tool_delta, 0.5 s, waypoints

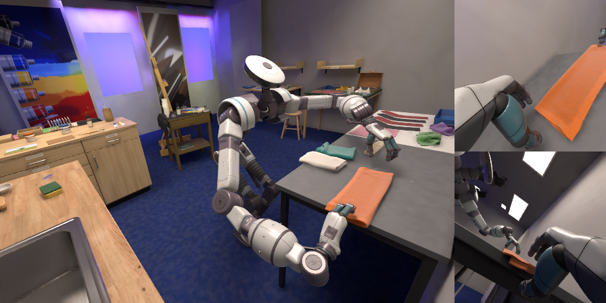R 406 608 633, 72 35 60, 27 -94 22, 62, tips 21 17 153, 30 99 154, 6 99 154. L 746 521 969, 7 98 -19, -36 20 91, 69, tips 21 -13 153, 30 -103 155, 5 -103 154. Base. Camera 1407, -3 41 91, 100 8 0

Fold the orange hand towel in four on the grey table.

R500505515500500500499t500500500i500500500 L483510489505502511501t499500499i500501500m500500500 B500500500
